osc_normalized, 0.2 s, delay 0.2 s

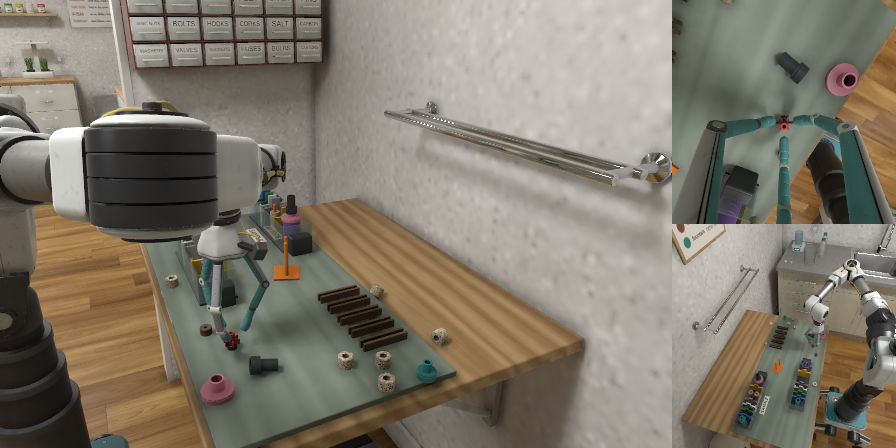R 353 -224 835, -1 0 -100, -100 5 1, 31, tips 0 -22 200, 19 11 200, -19 11 200. Base. Camera 186 -972 1332, 41 83 -38, 90 -44 0

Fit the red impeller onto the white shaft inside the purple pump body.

[0.004, -0.003, -0.014, 0.000, 0.000, 0.000, 0.78, 0.000, 0.017, 0.000, -0.016, -0.006, 0.000, 0.014, -0.008, 0.000, 0.000, 0.000, 0.000]
